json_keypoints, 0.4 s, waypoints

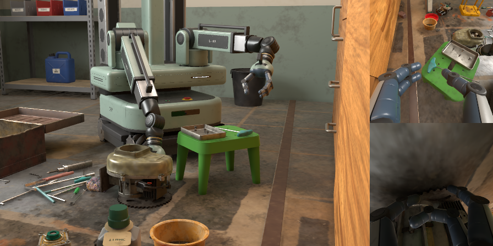R 549 -276 16, 46 -25 -85, 71 68 18, 21, tips 0 -30 134, 12 40 148, -12 -22 98. L 608 122 341, 42 -60 -68, -82 -57 0, 40, tips 0 29 145, 12 -28 147, -12 -28 147. Camera 1989 -900 585, -87 45 -21, 46 89 0
{"right": {"points": [494.3, -245.4, 118.5, 534.3, -289.7, 12.3, 563.8, -261.5, 19.8], "thumb": [0.0, -29.5, 134.2], "index": [11.5, 39.8, 148.2], "middle": [-11.5, -21.7, 97.6]}, "left": {"points": [557.7, 194.0, 422.9, 584.0, 105.0, 341.1, 633.0, 139.4, 341.3], "thumb": [0.0, 29.1, 145.1], "index": [11.5, -28.0, 146.8], "middle": [-11.5, -27.9, 146.5]}}

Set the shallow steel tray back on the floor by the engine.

{"right": {"points": [512.5, -261.8, 109.8, 556.6, -311.9, 8.3, 583.9, -287.3, 14.9], "thumb": [0.0, -29.7, 134.3], "index": [11.5, 32.0, 148.6], "middle": [-11.5, -21.6, 97.6]}, "left": {"points": [557.7, 193.8, 422.6, 584.1, 104.8, 341.0, 633.0, 139.2, 341.1], "index": [11.5, -27.5, 146.7], "middle": [-11.5, -28.0, 146.5]}}
